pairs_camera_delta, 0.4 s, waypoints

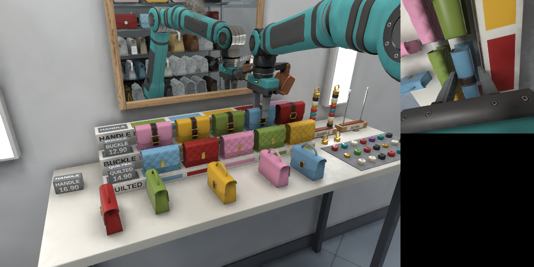R 202 -71 918, 1 92 40, -38 -37 85, 42. Base. Camera 436, -1 -92 -40

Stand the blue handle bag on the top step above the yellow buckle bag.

position x=+0 y=-15 z=-7 rotation rx=+0.3 ry=+2.6 rz=+1.0 | base forward=+0 left=+0 turn_left=+0.0
